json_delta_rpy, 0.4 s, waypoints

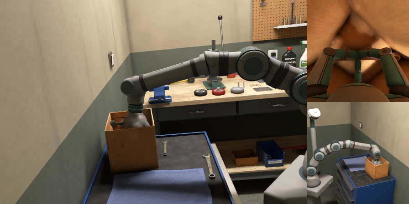R 599 402 977, -2 23 -97, 85 -50 -14, 13, tips 0 -11 160, 9 4 160, -24 14 161. Camera -219 1008 1504, 71 -64 -29, -69 -72 -10

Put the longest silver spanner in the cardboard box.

{"arm": {"position": {"x": 0.1, "y": 0.0, "z": 0.3}, "grip": 0.21, "thumb": {"thumb_x": 0.0, "thumb_y": -18.5, "thumb_z": 1.3}, "index": {"index_x": 17.7, "index_y": 11.2, "index_z": 0.8}, "middle": {"middle_x": -1.9, "middle_y": 0.8, "middle_z": 0.0}}}
